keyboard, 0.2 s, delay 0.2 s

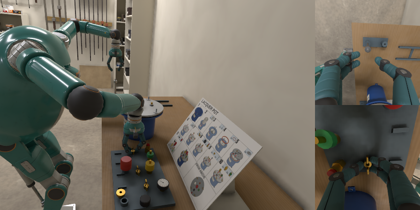R -62 531 767, 1 100 0, -97 1 -24, 12, tips 0 -17 146, 12 13 147, -12 11 147. L -276 312 1424, 1 100 0, 97 -1 24, 34, tips 0 26 145, 12 -25 147, -12 -25 146. Base. Camera 561, 3 37 93, 100 -9 0

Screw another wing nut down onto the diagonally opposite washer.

R> x12 thumb 0 2 0 index 0 -1 0 middle 0 -2 -1 L> x1
